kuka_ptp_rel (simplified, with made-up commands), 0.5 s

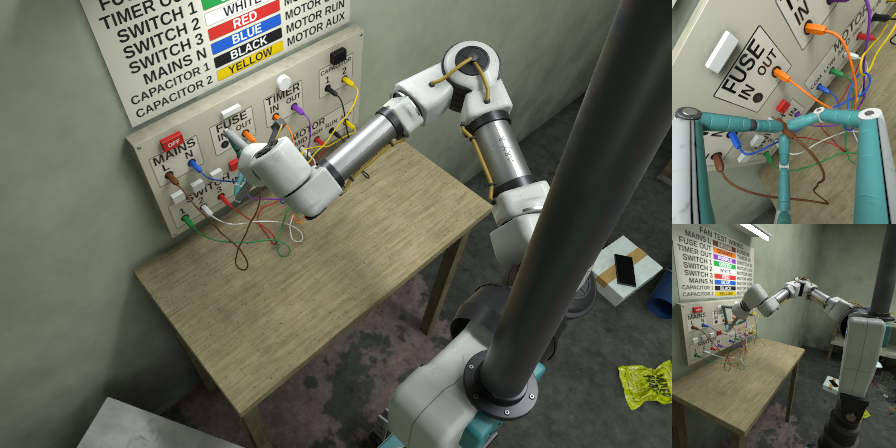R joints 117 31 -111 123 53 -85 -86, 681 -66 240, 73 -15 -67, -68 -13 -72, 9, tips 0 -8 167, 10 6 167, -11 7 167. Torso joints 285. Base. Camera -17 295 1036, 44 -41 -80, -66 -75 1

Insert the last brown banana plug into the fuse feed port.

PTP_REL {A1 -0.86, A2 -0.40, A3 -0.03, A4 -2.66, A5 -0.53, A6 1.43, A7 -1.42}
GRIP(0.0)
SET_thumb({thumb_x 0.0, thumb_y -0.8, thumb_z 0.2})
